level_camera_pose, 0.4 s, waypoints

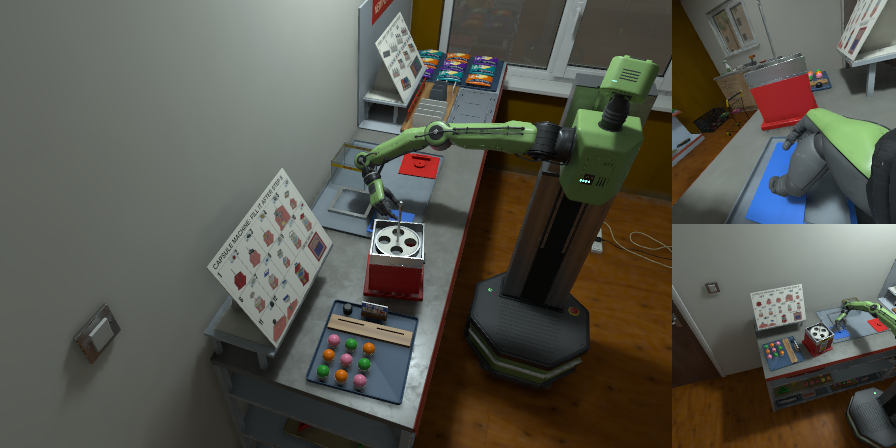R 198 1144 1320, 71 64 -28, -35 -2 -94, 29, tips 15 17 124, 15 77 125, 6 43 75, -10 40 66. Base. Camera 1210, -1 67 74, 100 2 0
R549786580571564472465498406029t500500500i500500500m500500500r500500500 B500500500

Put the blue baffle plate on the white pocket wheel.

R547795579563574478465502406029
